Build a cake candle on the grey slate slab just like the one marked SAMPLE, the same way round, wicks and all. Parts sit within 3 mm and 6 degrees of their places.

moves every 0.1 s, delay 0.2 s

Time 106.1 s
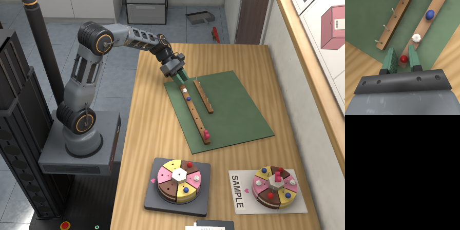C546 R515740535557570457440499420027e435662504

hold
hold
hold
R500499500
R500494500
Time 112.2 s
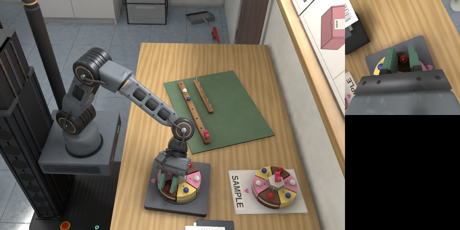C546 R496729393474570434407499536027e439661462

R502483505500498500500
R505487513500496500500
R509491528500493500500
R514495543500489499500
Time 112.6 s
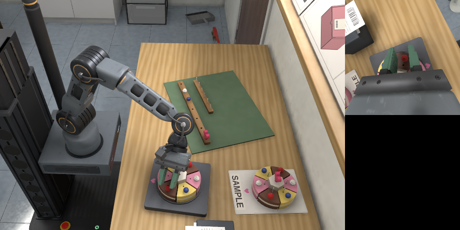C546 R496724393475570433406500535027e437660463

R517496557500485499500
R519497564500482499500
R519498568500481499500
R519500569500481500500
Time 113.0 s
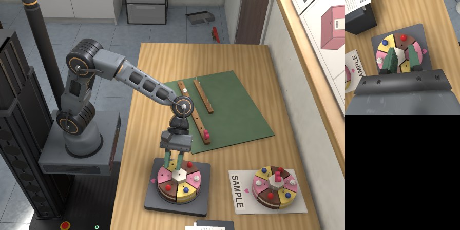C546 R502721410486570430402500520027e433657470

R518503571500480500500
R517505570501480500500
R516506571501480500500
R516508572501481500500
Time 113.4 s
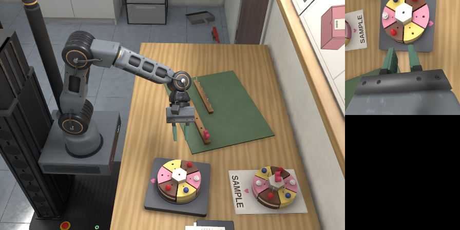C546 R510721439506570428400501493027e427655477

R515510572501481500500
R513512572501482500500
R512513570501483501500
R511515571500483501500
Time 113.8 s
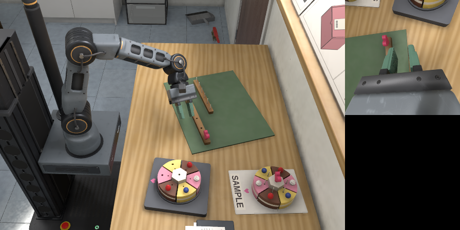C546 R517724472527570434407501462027e429656484

R509515563500485501500
R507514553501488500500
R505511538501492500500
R503506522501495500500
